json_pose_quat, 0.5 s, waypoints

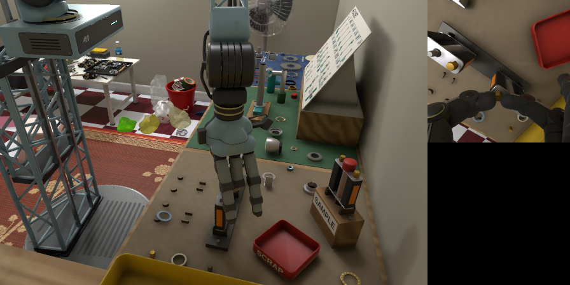R 598 -343 884, 1 0 -100, 43 -90 0, 5, tips 0 -16 158, 30 99 175, 0 13 160, -30 102 173. Base. Camera 634 -916 1359, -10 84 -54, 99 12 0
{"arm": {"position": [0.598, -0.343, 0.884], "rotation": [0.001, -0.975, -0.223, -0.003], "gripper": 0.005, "thumb": [0.000, -0.016, 0.158], "index": [0.030, 0.099, 0.175], "middle": [0.000, 0.013, 0.160], "ring": [-0.030, 0.102, 0.173]}, "base": [0.000, 0.000, 0.000]}

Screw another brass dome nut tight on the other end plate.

{"arm": {"position": [0.599, -0.343, 0.883], "rotation": [0.000, -0.912, -0.409, 0.000], "gripper": 0.007, "thumb": [0.000, -0.017, 0.158], "index": [0.030, 0.102, 0.173], "middle": [0.000, 0.014, 0.160], "ring": [-0.030, 0.104, 0.172]}}
